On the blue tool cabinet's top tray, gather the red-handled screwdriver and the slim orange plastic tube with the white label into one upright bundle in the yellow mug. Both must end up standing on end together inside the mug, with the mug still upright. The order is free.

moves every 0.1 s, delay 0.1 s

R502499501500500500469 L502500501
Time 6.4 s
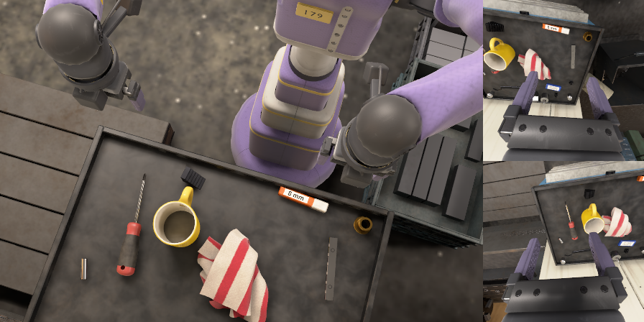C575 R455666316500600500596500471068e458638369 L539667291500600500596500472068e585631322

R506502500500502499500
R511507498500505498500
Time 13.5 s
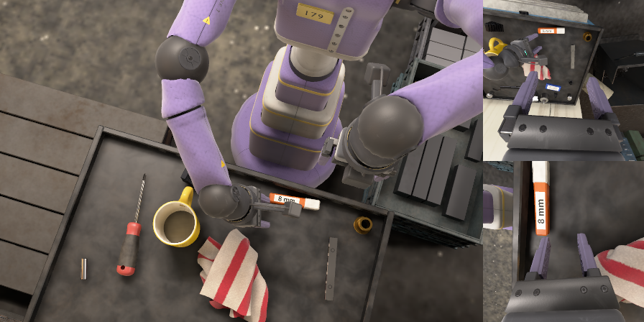C575 R514737284547588500500500400037e478674336 L539667291500600500596500472068e586631322

R508495510500496490500
R506497509500497493500
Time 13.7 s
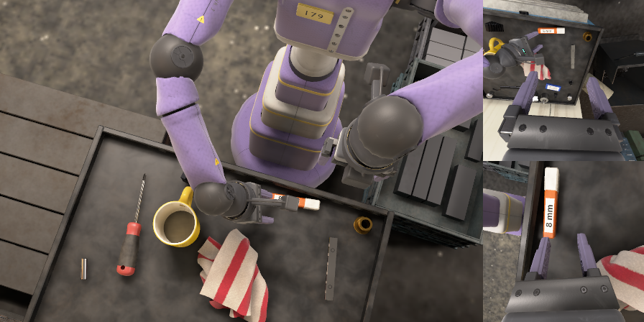C575 R515735286554584502504500400037e476675337 L539667291500600500596500472068e586631322

R505498507500498496500
R503499504500499498500
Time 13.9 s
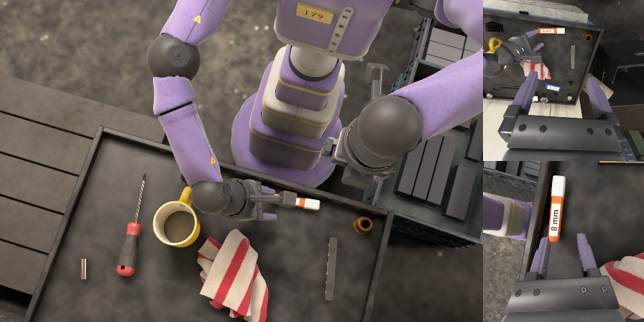C575 R517735288558581503506500400037e475676338 L539667291500600500596500472068e586631322

hold
hold
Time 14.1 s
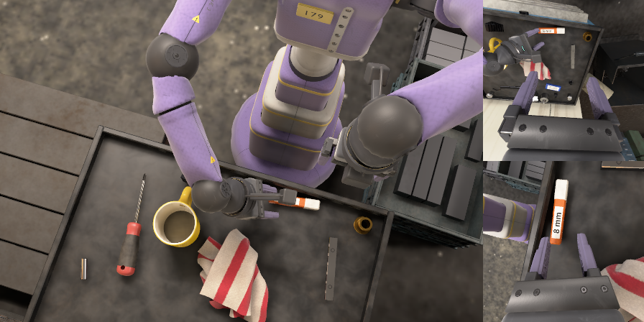C575 R517735288560580504507499400037e475677338 L539667291500600500596500472068e585631322

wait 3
R500499503
hold
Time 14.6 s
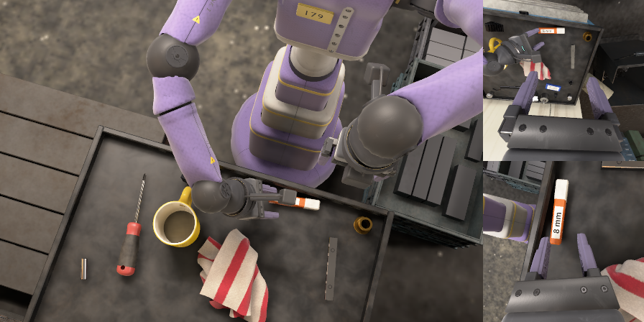C575 R517735288560580504507500400037e475677338 L539667291500600500596500472068e585631322

R500499503
hold
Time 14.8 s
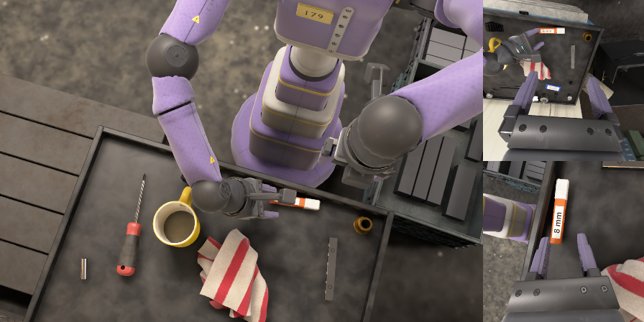C575 R517735288560580504507500400037e474677338 L539667291500600500596500472068e585631322

hold
R502499503500503500500
R503500505500506500500
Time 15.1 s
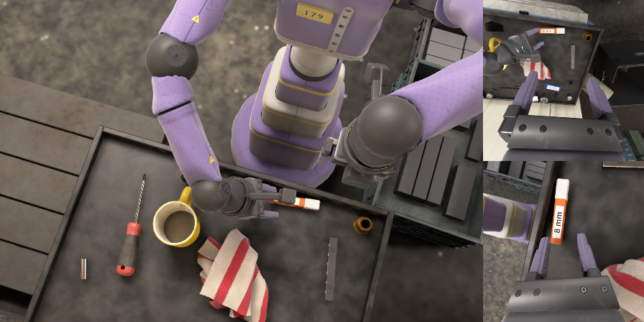C575 R517735288560580504507500400037e474677338 L539667291500600500596500472068e585631322

R503500506500508499500
R502500505500510499500
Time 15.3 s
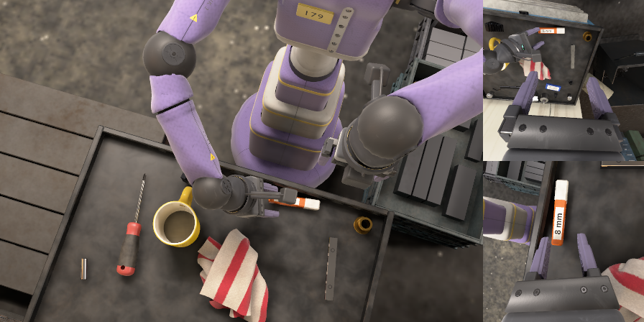C575 R518735289560580501502500400037e473676339 L539667290500600500596500472068e585631322

R502502504500510500500
R502504504501510500500
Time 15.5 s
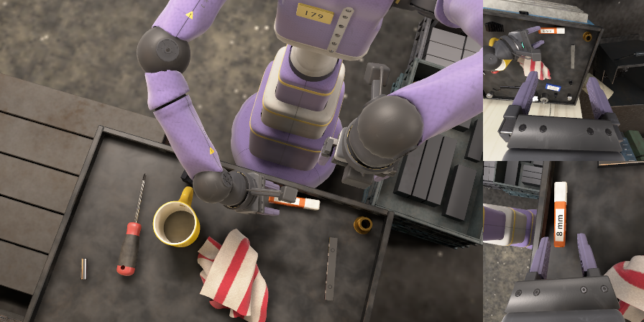C575 R518735290560580496493500400037e470675340 L539667291500600500596500472068e586631322

R501506502500507500500
R500508502500503500500
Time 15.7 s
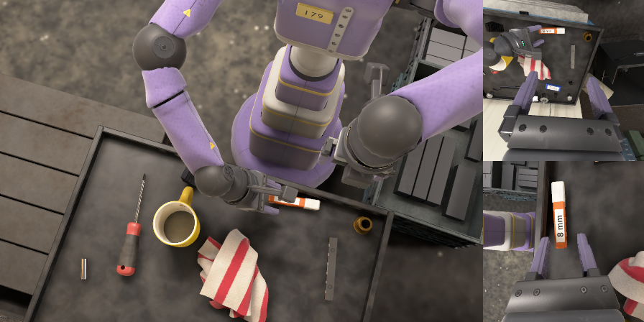C575 R519737290560580492486501401037e469675341 L539667291500600500596500472068e585631322

R500508502500501500500
R501508502
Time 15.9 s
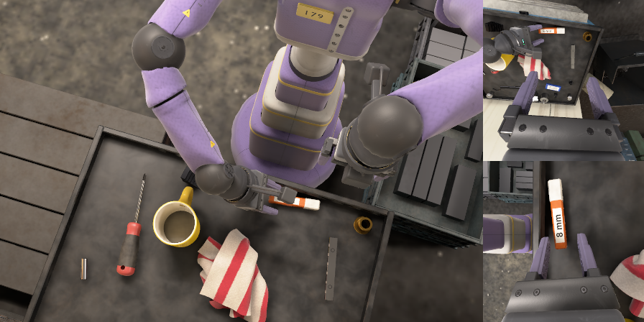C575 R518739290560579491484501401037e469676341 L539667291500600500596500472068e585631322

R501507502
R501506502
